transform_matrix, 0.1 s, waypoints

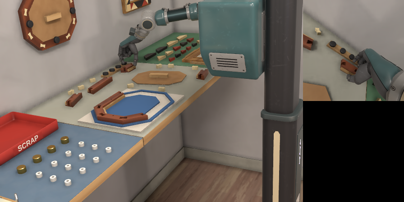R 675 -333 37, 5 1 -100, 100 0 5, 30, tips 15 16 124, 15 78 125, 6 43 74, -10 40 66, -22 39 59. Base. Camera -379 1159 577, 50 -78 -38, -86 -50 -9
matrix: 0.000 0.999 0.052 0.675 1.000 0.000 0.005 -0.333 0.005 0.052 -0.999 0.037; gripper: 0.030; thumb: 0.015 0.016 0.124; index: 0.015 0.078 0.125; middle: 0.006 0.043 0.074; ring: -0.010 0.040 0.066; little: -0.022 0.039 0.059
base: 0.000 0.000 0.000

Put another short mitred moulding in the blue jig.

matrix: -0.004 0.998 0.056 0.676 1.000 0.004 -0.001 -0.330 -0.001 0.056 -0.998 0.020; gripper: 0.023; thumb: 0.015 0.021 0.124; index: 0.015 0.073 0.125; little: -0.021 0.039 0.059
